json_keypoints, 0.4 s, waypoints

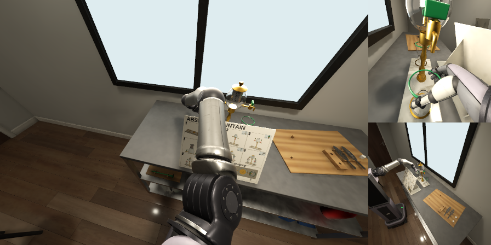R 225 -675 138, -15 -60 -79, -96 27 -1, 71, tips 14 -3 105, 19 82 106, 3 78 106, -11 79 102. Base. Head -61 46. Camera 89 -73 682, 34 -61 -72, -88 -48 0
{"arm": {"points": [243.8, -603.3, 232.6, 269.0, -687.0, 138.7, 181.3, -662.8, 137.6], "thumb": [14.1, -3.2, 105.3], "index": [18.6, 82.4, 105.9], "middle": [2.8, 78.3, 106.3], "ring": [-10.6, 78.9, 102.4]}, "base": [0.0, 0.0, 0.000], "head": [-1.069, 0.799]}

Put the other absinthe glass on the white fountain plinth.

{"arm": {"points": [243.3, -604.0, 234.4, 261.6, -685.4, 140.1, 188.3, -665.1, 139.1], "thumb": [14.0, 10.2, 107.2], "index": [17.0, 70.3, 107.6], "middle": [2.9, 77.1, 106.4], "ring": [-10.7, 78.7, 102.4]}, "base": [-0.3, 0.0, 0.000]}
